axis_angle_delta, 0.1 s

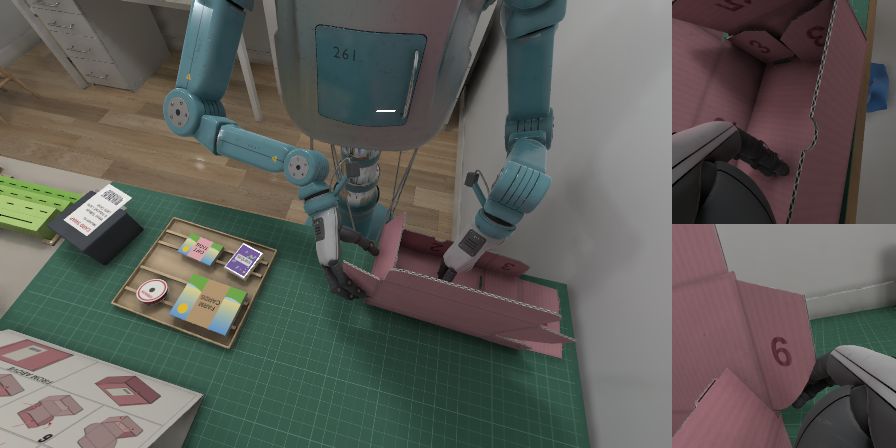R 460 55 96, 18 80 -58, 97 -25 -4, 76, tips 8 2 125, 21 93 126, 4 95 125. L 393 251 31, -9 30 -95, -74 62 26, 93, tips 16 8 122, 20 -93 127, 4 -106 125. Base. Camera 688 27 630, -51 -7 -86, -16 99 1

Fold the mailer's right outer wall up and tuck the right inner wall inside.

right position: 0.0 2.0 -1.1; rotation: -0.37 -0.71 -0.59 6.6; gripper: 8.2; thumb: 0.7 -0.5 0.0; index: 0.0 0.0 0.0; middle: 0.0 0.0 0.0
left position: -0.5 0.1 -1.2; rotation: 0.40 0.90 -0.17 3.0; thumb: 0.0 -0.1 0.1; index: 0.4 -0.1 0.0; middle: -0.1 0.0 0.0
base: 0.0 0.0 0.0
